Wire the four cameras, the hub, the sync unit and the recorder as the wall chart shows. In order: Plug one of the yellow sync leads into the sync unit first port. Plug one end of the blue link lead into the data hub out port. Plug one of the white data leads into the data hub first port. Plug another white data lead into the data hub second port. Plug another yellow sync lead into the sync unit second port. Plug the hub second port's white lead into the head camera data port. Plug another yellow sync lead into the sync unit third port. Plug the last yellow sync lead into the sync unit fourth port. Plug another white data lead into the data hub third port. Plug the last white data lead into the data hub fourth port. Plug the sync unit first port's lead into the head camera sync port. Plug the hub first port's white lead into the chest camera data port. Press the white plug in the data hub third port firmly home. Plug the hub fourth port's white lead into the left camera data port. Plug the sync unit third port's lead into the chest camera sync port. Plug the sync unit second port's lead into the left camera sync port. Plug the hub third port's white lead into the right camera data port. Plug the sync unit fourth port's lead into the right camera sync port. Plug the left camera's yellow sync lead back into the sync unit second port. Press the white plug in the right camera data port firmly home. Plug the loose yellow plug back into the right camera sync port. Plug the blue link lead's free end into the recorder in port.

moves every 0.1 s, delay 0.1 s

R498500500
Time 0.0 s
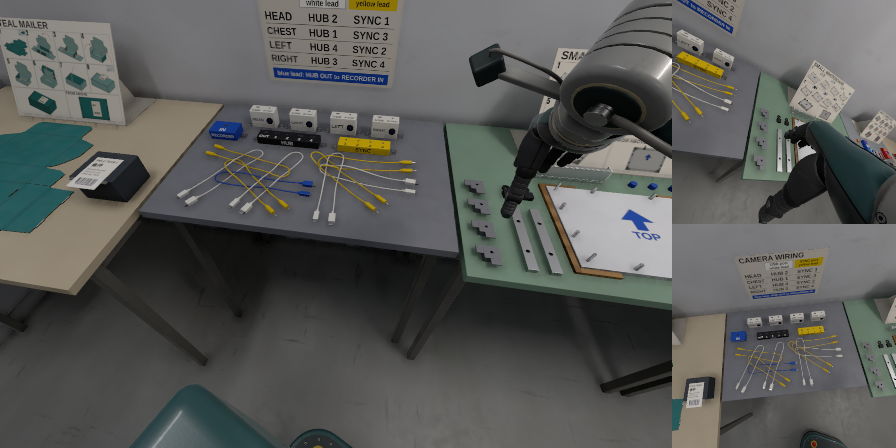C550 R563571329500600499554501584096t515488623i521606624m504606625r487607622l472604602e608541251 E532549

Rm500498500
Ri498500500m500481499r500489501l500498501
R499499499i496500500m500456485r500458494l502476507
Ri495500500m502445462r502437467l506446496
Rm502459456r503449447l507439468
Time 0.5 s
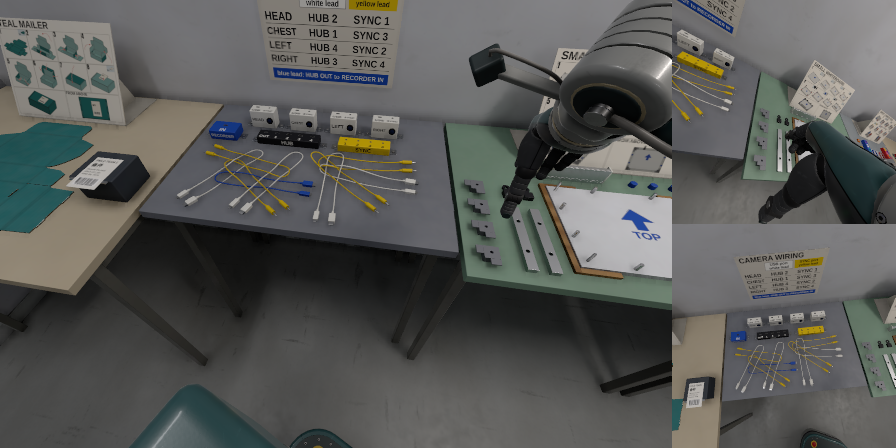C550 R563571329499600499553501584081t515488623i517606624m504561609r488563614l474577609e608541251 E532549

Ri498500500m502482469r502476456l505461455
Rl501489465
Rm500499494r500500496l500501484
Rm500500495r500500498l500501494
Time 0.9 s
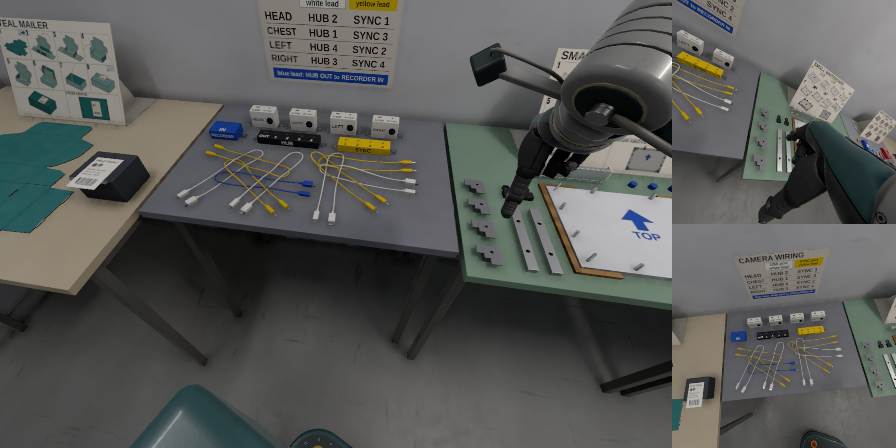C550 R563571329500600499553501584072t515488623i516605624m506544579r490539570l478539564e608541251 E532549

R498498500r500501496l501500497
R498494500e500495500
R498489500r500500498e500490500
R499483499r500500499e501484499
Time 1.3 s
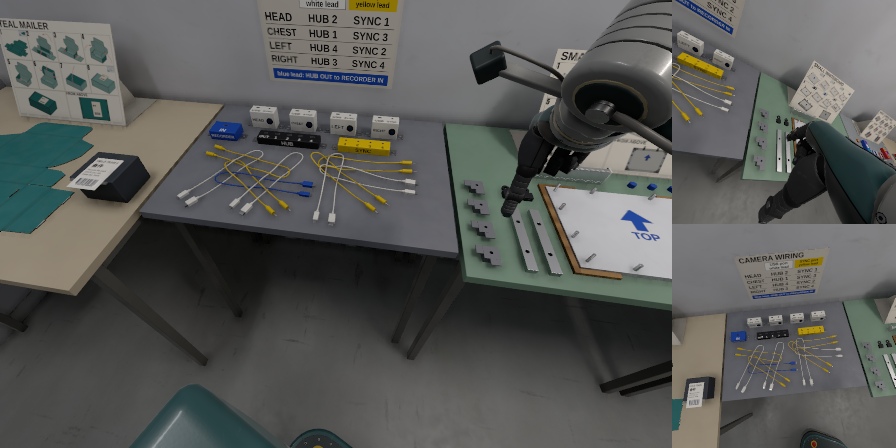C550 R563570329500600499553501585072t515488623i516605624m506544574r490540567l479539560e607541251 E532549

R499479499e501480499
R499474500e500476500
R498471500e499474500
R498475500e500478500
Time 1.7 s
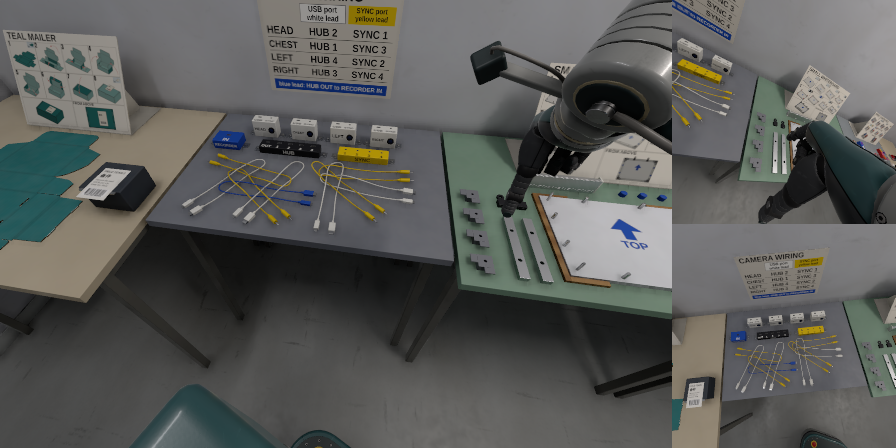C550 R563570329500600499553501585072t515488623i516605624m506544574r490540566l479539560e607542251 E532549

R498478499e500480500
R499480499e501481500
R499477499e500478499
R498479500e500480500
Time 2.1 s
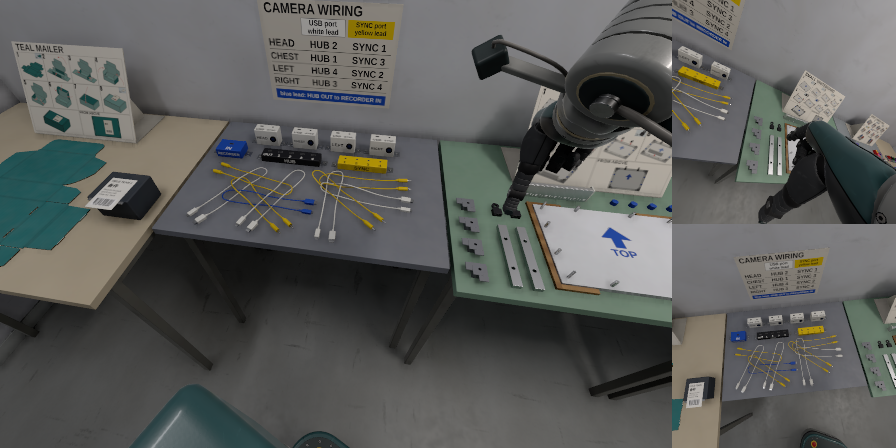C550 R563569329500600499553501585072t515488623i516605624m506544574r490540566l479539560e607542251 E532549

R498479500e500480500
R498479500e501480500
R499478499e501479499
R498476499e501478499
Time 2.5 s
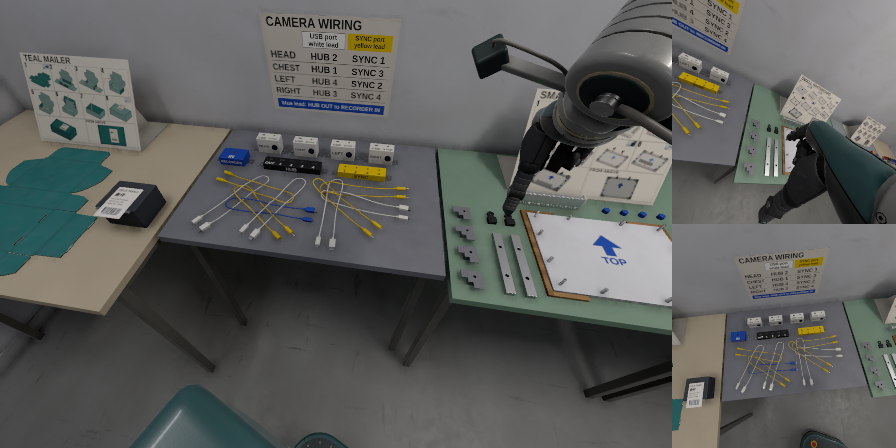C550 R563569329500600499553501585072t515488623i516605624m506544574r490540566l479539560e607541251 E532549

R498477500e500478500
R498478500e500479500
R498478500e500479500
R499478499e501479499
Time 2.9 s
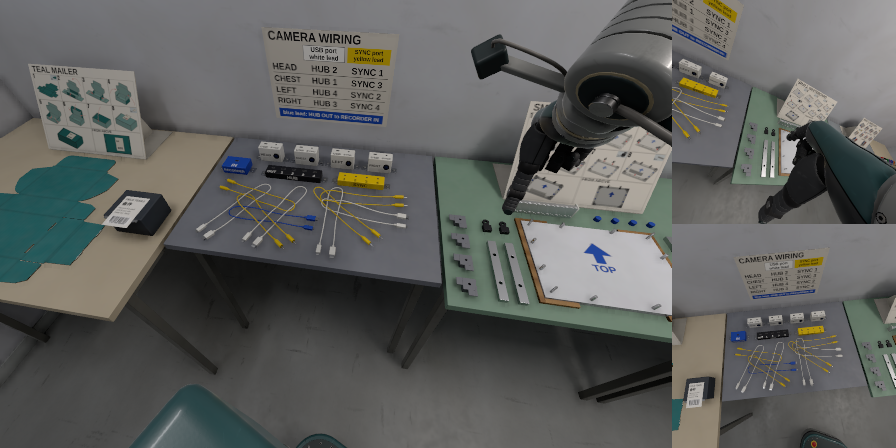C550 R563569329500600499553501585072t515488623i516605624m506544574r490540566l479539560e607541251 E532549

R499478499e501478499
R498476499e501477499
R498476500e500477500
R498479500e500479500
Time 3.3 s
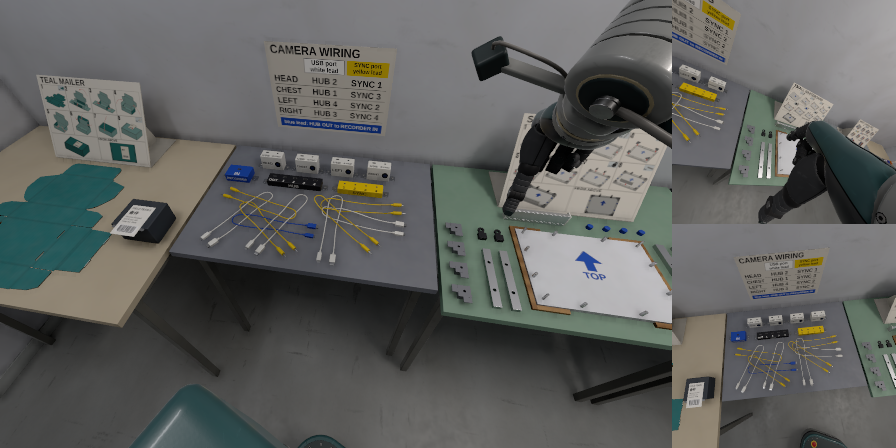C550 R563569329499600499553501584072t515488623i516605624m506544574r490540566l479539560e607541251 E532549

R498486500e501483499
R498491499
hold
hold
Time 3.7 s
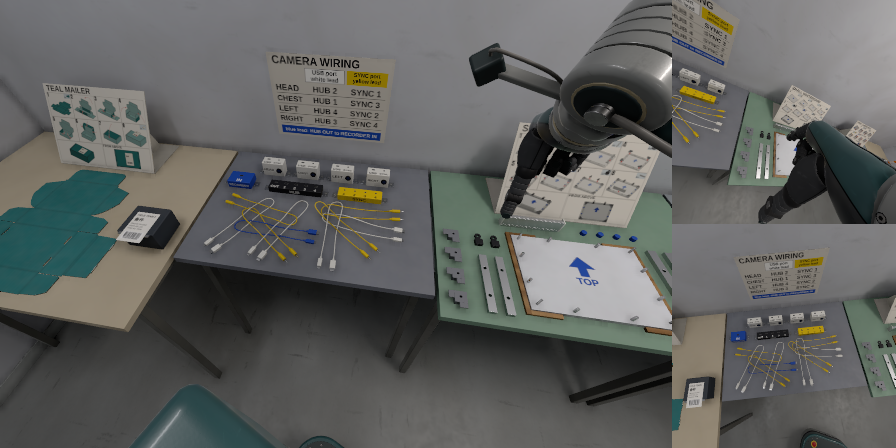C550 R563571329500600499554501584072t515488623i516605624m506544574r490540566l479539560e607541251 E532549

hold
R498499500
hold
B501500501
B504501506
B510502514
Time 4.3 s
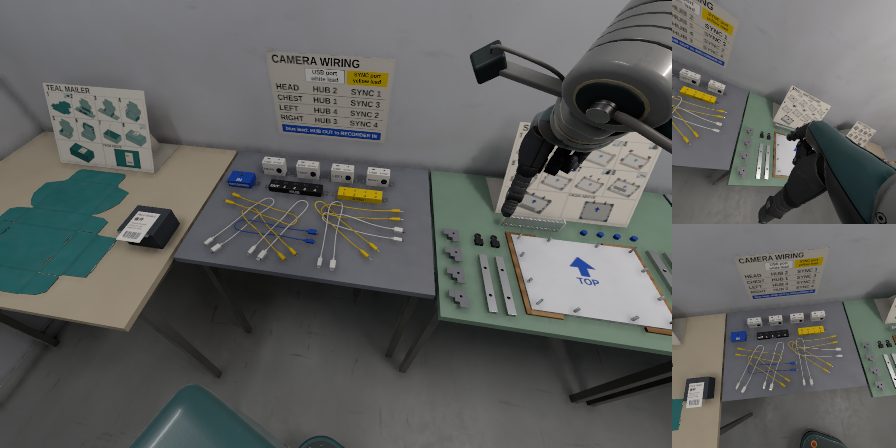C550 R563570329500600499553501584072t515488623i516605624m506544574r490540566l479539560e607541251 E532549

B517504525
B524506534
B531507543
B536509551
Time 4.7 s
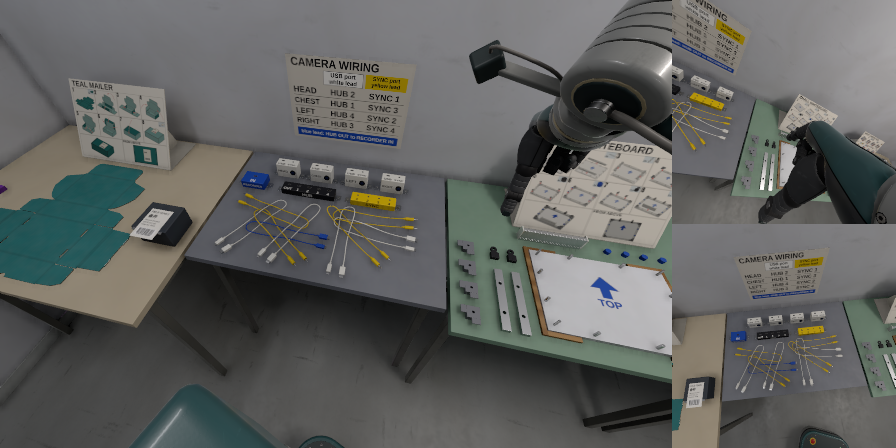C550 R563570330499600499553501585072t515488623i516605624m506544574r490540566l479539560e607541249 E532549

B541510558
B544512563
B547513568
B550514572
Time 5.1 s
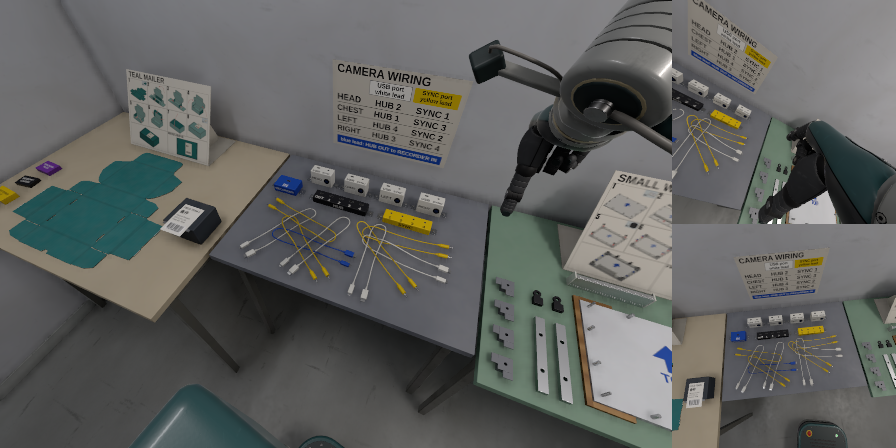C550 R563570329499600499553501584072t515488623i516605624m506544574r490540566l479539560e607541252 E532549

B552514575
B553515576
B552515576
B552514574
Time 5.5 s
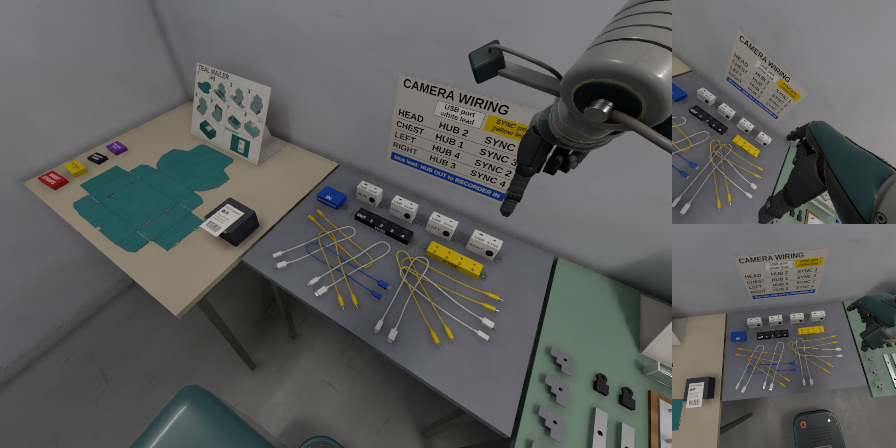C550 R563570329499600499553501584072t515488623i516605624m506544574r490540566l479539560e607541251 E532549

B550513572
B548513568
B544512564
B540511558
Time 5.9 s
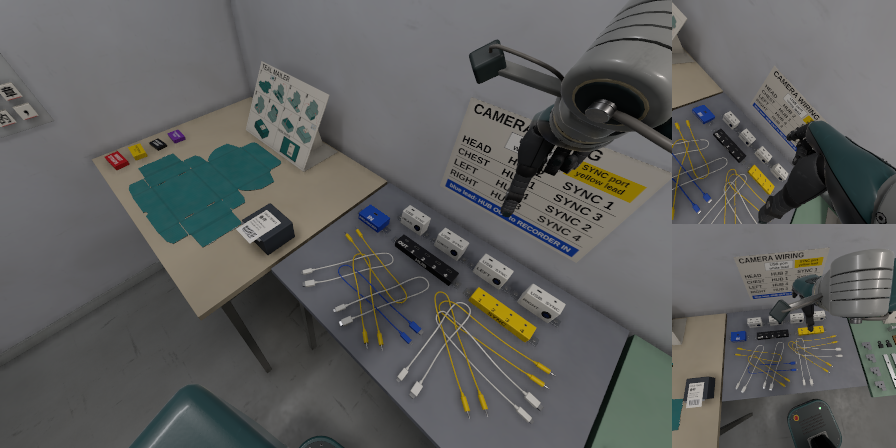C550 R563570329499600499553501584072t515488623i516605624m506544574r490540566l479539560e607541251 E532549

B535509551
B529507542
B523505533
B517504525
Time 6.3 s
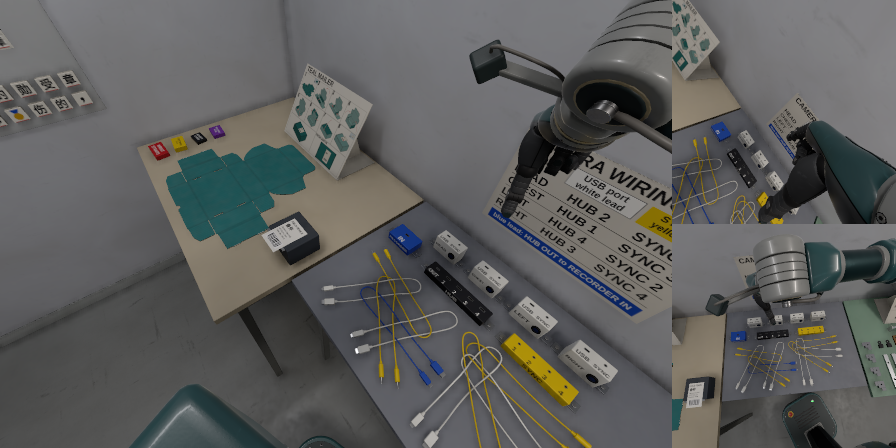C550 R563570328500600499553501584072t515488623i516605624m506544574r490540566l479539560e607541250 E532549

B511502515
hold
hold
hold
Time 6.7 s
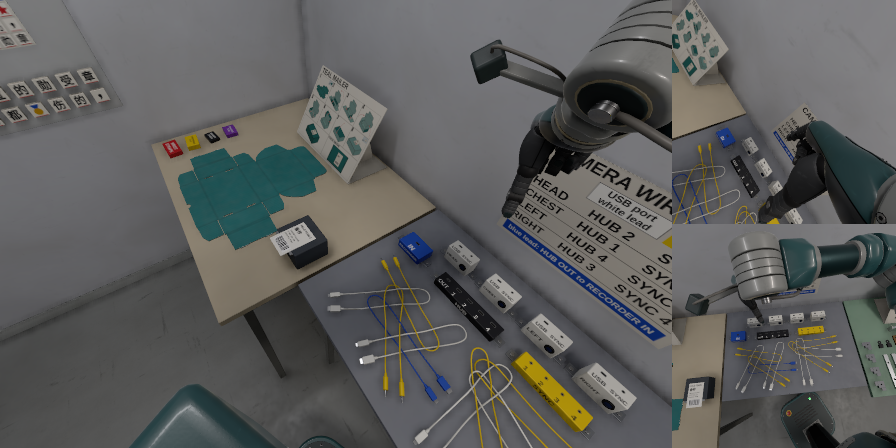C550 R563570328500600499553501584072t515488623i516605624m506544574r490540566l479539560e607541250 E532549

hold
hold
hold
hold
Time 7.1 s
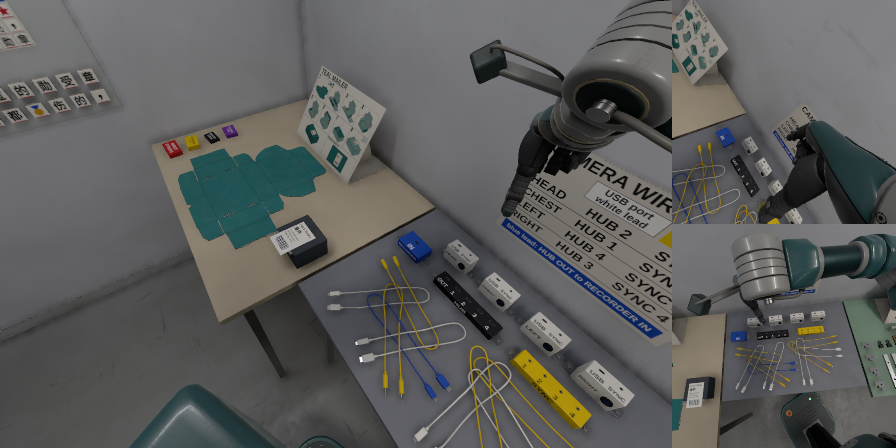C550 R563570329500600499553501585072t515488623i516605624m506544574r490540566l479539560e607541251 E532549

hold
hold
E490503
E466511
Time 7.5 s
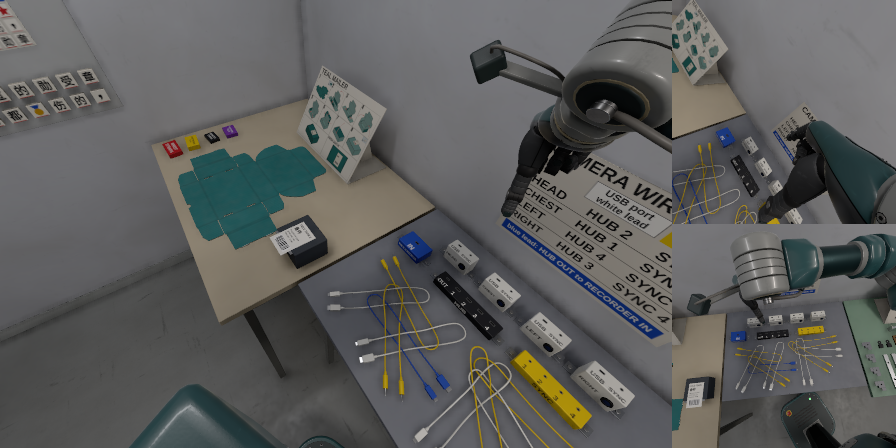C550 R562570329500600499553501585072t515488623i516605624m506544574r490540566l479539560e607541252 E532550

R498500500 E432522
E399533
E374540
E365543
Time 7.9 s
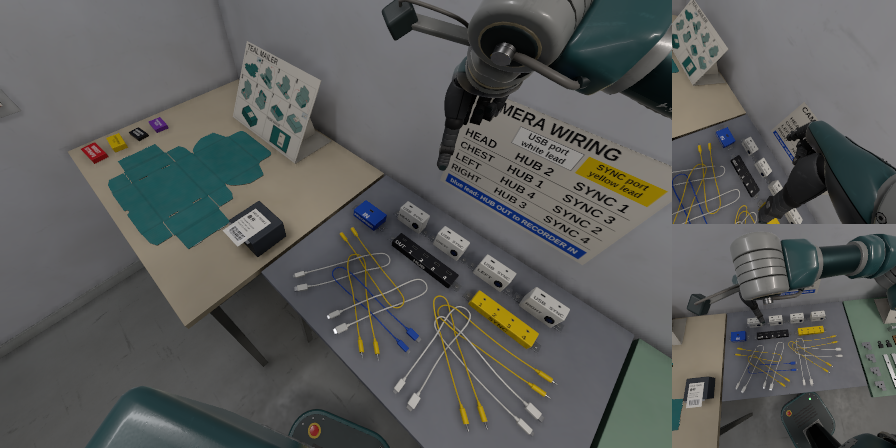C555 R534569344500600499528501596072t515488623i516605624m506544574r490540566l479539560e598539282 E516555

E372541
E395534
E431522
hold
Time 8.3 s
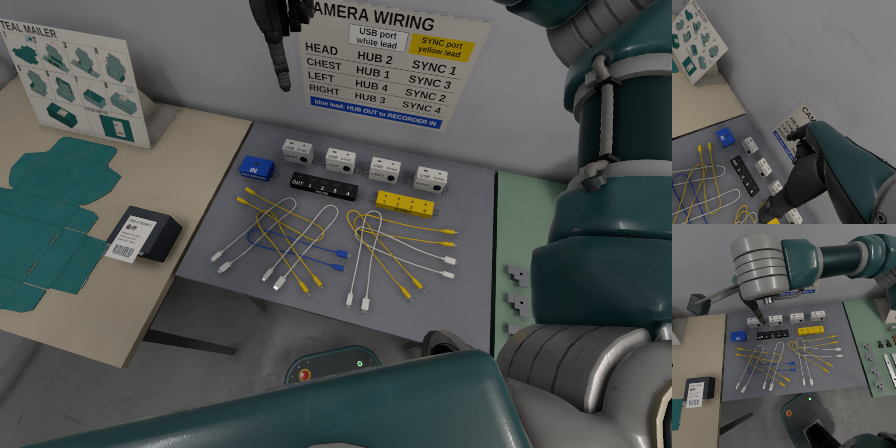C564 R474566350500600499477501597072t515488623i516605624m506544574r490540566l479539560e561536327 E487564

hold
hold
hold
hold
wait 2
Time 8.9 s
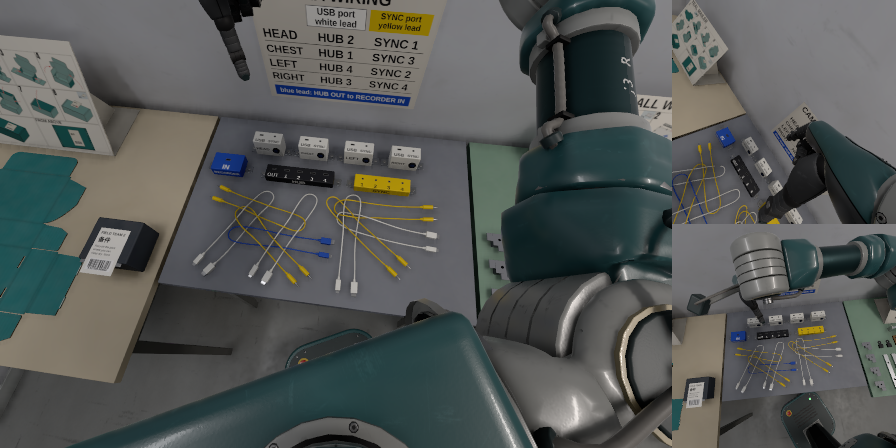C566 R465566348500600499469501595072t515488623i516605624m506544574r490540566l479539560e553536332 E482565

hold
R497501497499501502500
R493503495496501504500
R490504493494502507500e501503500
R487505492492503509500e501503500
R484506490489505512500e501507501
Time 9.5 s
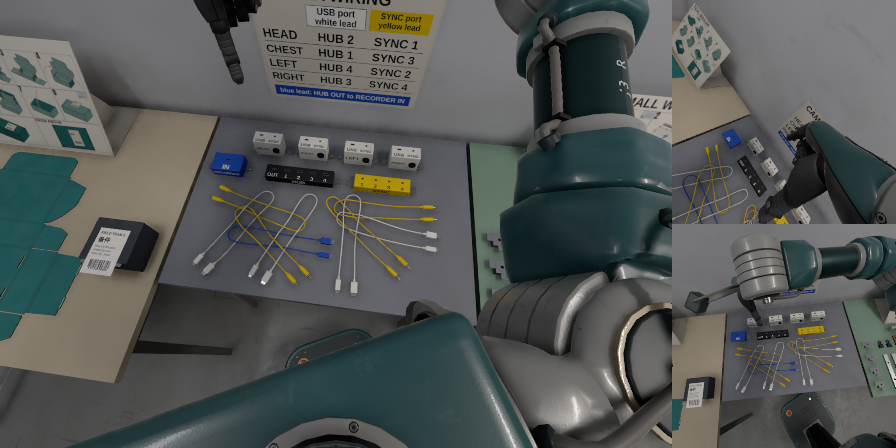C566 R462567346493600493471505596072t515488623i516605624m506544574r490540566l479539560e553537332 E482565

R480507487486506514500e500508501
R478507486483508516500e501510501
R476506484480510518500e501512501
R473503482477512520500e502512501
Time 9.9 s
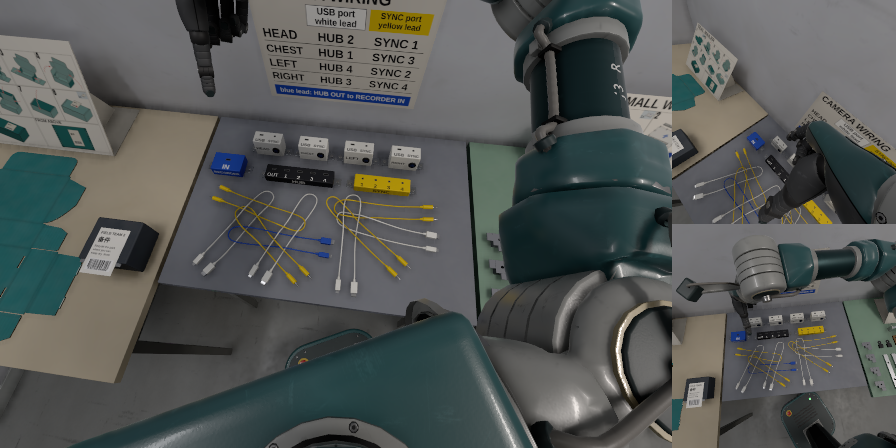C566 R453570341472592474479520596072t515488623i515605624m506544574r490540566l479539560e553541333 E482565

R472501482474513520500e502514501
R471498482470515521500e500516501
R471494483466517522500
R471490486462519522500e501517501
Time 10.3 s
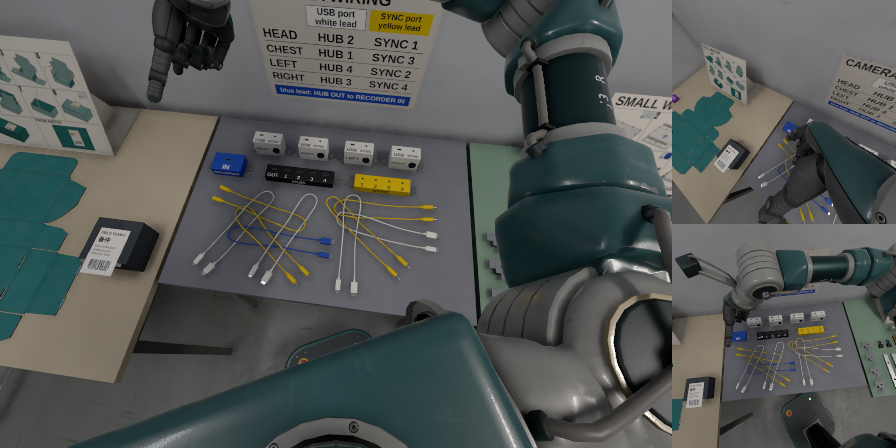C566 R442569334445570455486546588072t515488623i515605624m506544574r490540566l479539560e553545333 E482565

R472486490458521521500
R474482495454523521500e504516499
R477481500450523520500e502516499
R480479509446524519500e504518498
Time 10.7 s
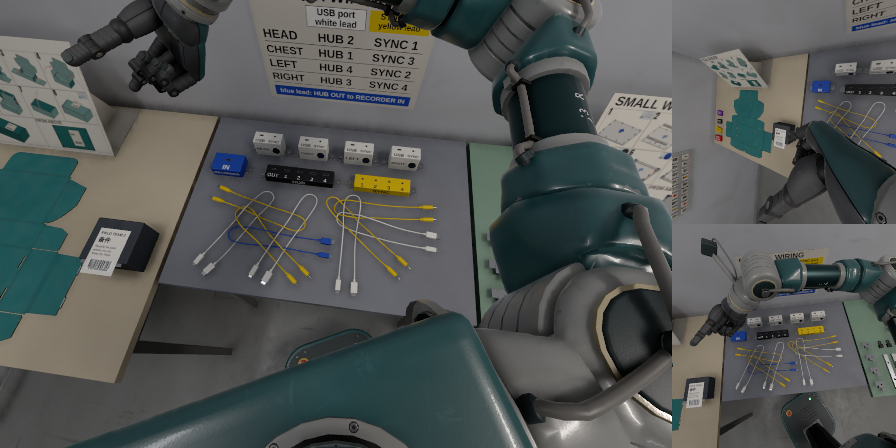C566 R429562330415518450488585552072t515488623i515606624m506544574r490540566l479539560e553553333 E482565

R484479517443524518500e502521498
R488481525440523518500e503522497
R493486533438523518500e502522497
R498491540435522518500e503523496
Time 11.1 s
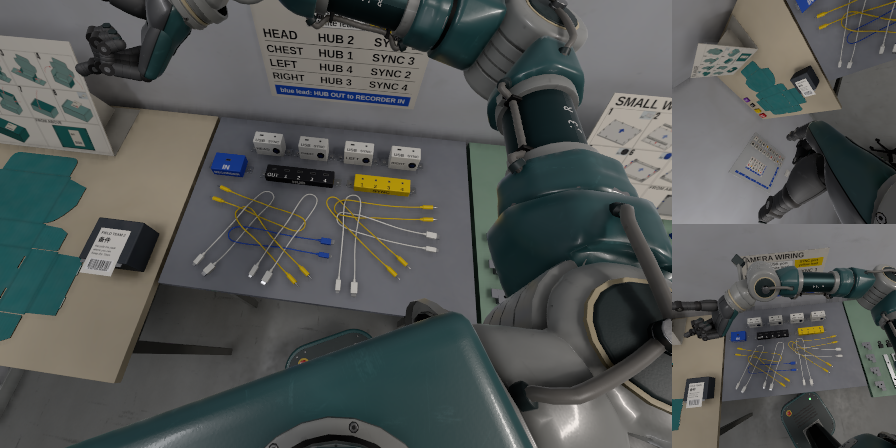C566 R422551340407464497466590474072t515488623i515606624m506544574r490540566l479539560e554562332 E482565

R503499545434521519500e502525495
R507506549433520520500e502526494
R507514547433518521500e499526494
R501522536435515522500e491528494
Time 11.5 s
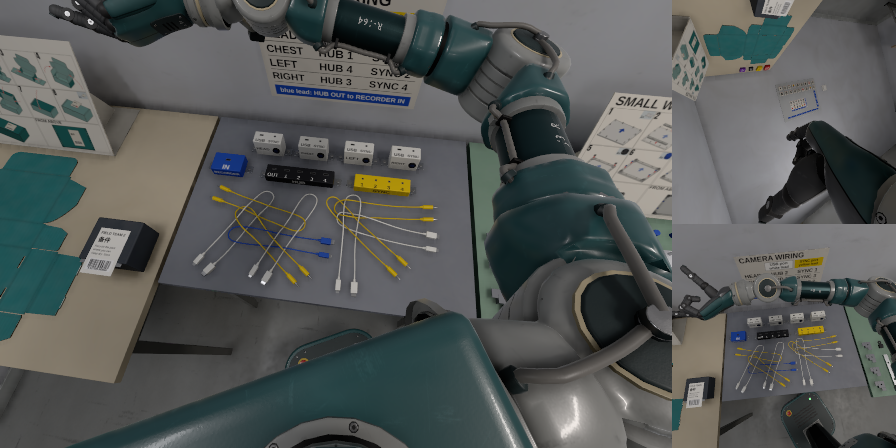C566 R423551359423465553437537432072t515488623i515606624m506544574r490540566l479539560e554568331 E482565

R490527521437511523500e482531494
R481530507440508525500e474533493
R476533499442506526500e470536490
R477534494443506527500e469536487
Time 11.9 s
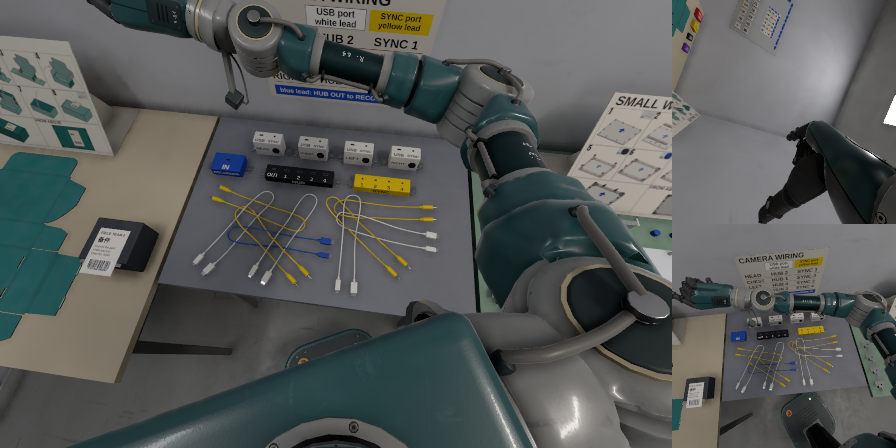C566 R421565372441513579429446455072t515488623i515606624m506544574r490540566l479539560e545582327 E482565

R479536492445507526500e470535485
R481537490447508526500e471532484
R483537489449509526500e472530482
R485538488452511525500e473527481
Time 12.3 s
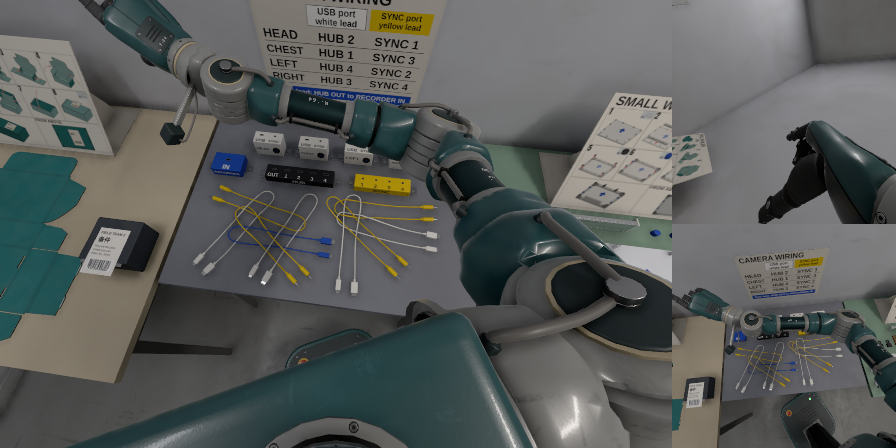C566 R413581368436547561456413521072t515488623i515606624m506544574r490540566l479539560e534595321 E482565

R487539487455512523500e474524480
R489540486457513522500e476522479
R493545487458516519500e477520479
R499557493461519512500e478517481
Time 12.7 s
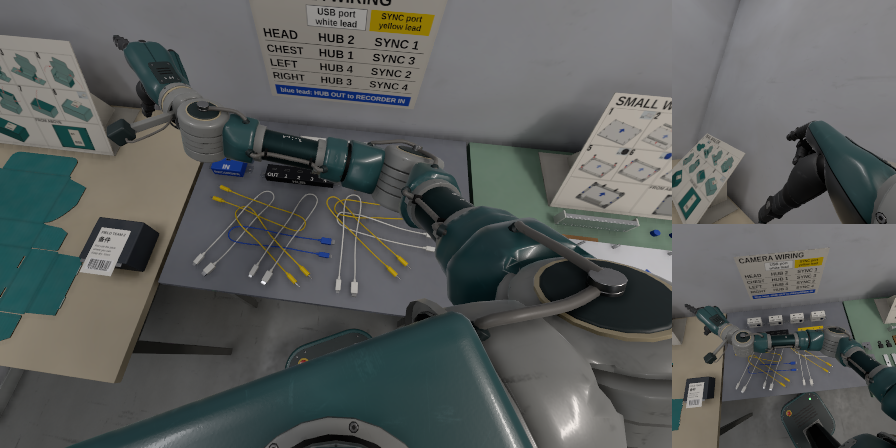C566 R408598363428557539492437577072t515488623i515606624m506544574r490540566l479539560e524605313 E482565

R507569500466521502500e481512485
R516574505472521493500e485507489
R521571503476520489500e487504492
R523563499479518488500e489503493
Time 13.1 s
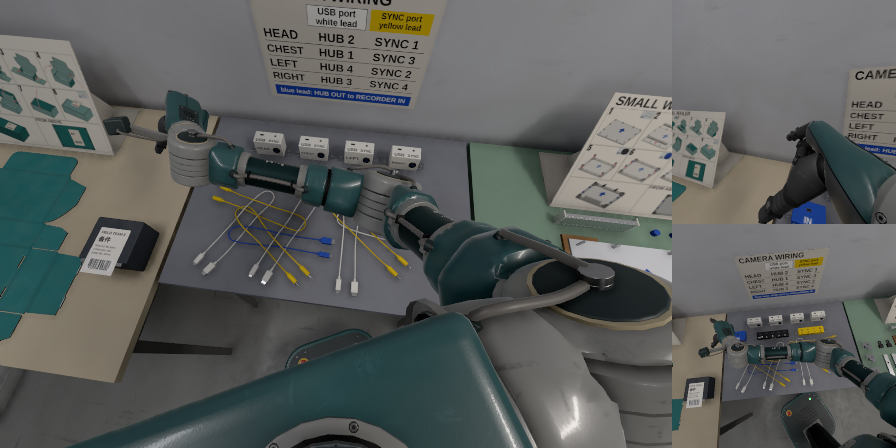C566 R412627363437572531520477595072t515488623i515606624m506544574r490540566l479539560e518609307 E482565

R523554495483515489500e490502494
R521544493486513490500e492501495
R518535492488511492500e493501496
R514526492491508493500e494501497
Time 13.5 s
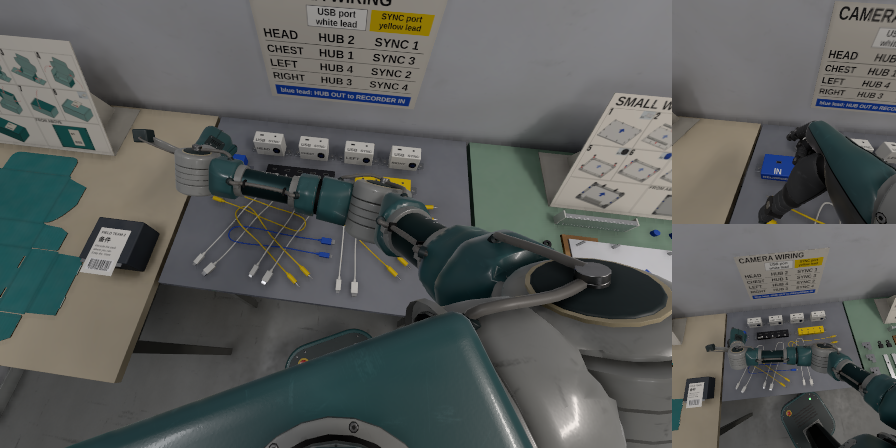C566 R422649361454586523538495592072t515488623i515606624m506544574r490540566l479539560e515610305 E482565

R510518494494506495500e495500498
R506510496496503497500
hold
hold
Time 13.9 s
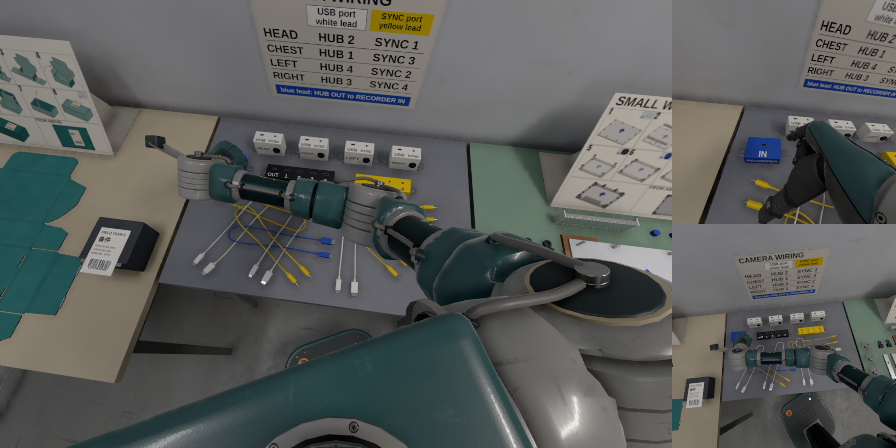C566 R426656359461590519545501589072t515488623i515606624m506544574r490540566l479539560e514611304 E482565

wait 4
R499499498
hold
hold
hold
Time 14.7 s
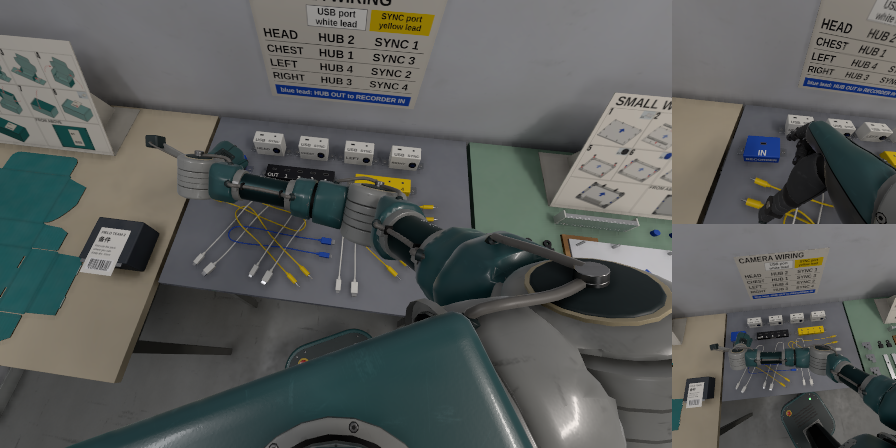C566 R426656359461590519545500590072t515488623i515606624m506544574r490540566l479539560e514611304 E482565

R500501499t500505501i500496501
R500503498t500510501i500490501
R500511498t500512501i500489501
R500520499501501500500t500511500i500487497
R500530499t500511494i500487488e494502495
